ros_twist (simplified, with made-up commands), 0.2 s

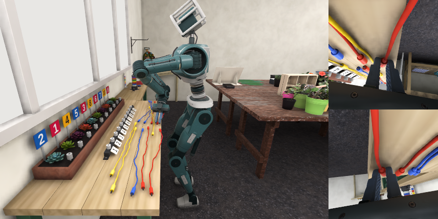R 250 -240 16, 24 -68 -69, 94 34 0, 12. L 255 215 16, 19 68 -71, -96 26 0, 12. Base. Camera 235 1273 466, -2 -94 -33, -100 2 1

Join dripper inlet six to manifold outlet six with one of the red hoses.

right_twist: {linear: {x: 0.000, y: 0.000, z: 0.000}, angular: {x: 0.00, y: 0.00, z: 0.00}}
right_gripper: {position: 0.000}
left_twist: {linear: {x: 0.000, y: 0.000, z: 0.000}, angular: {x: 0.00, y: 0.00, z: 0.00}}
left_gripper: {position: 0.000}
cmd_vel: {linear: {x: 0.000, y: 0.000}, angular: {z: 0.00}}
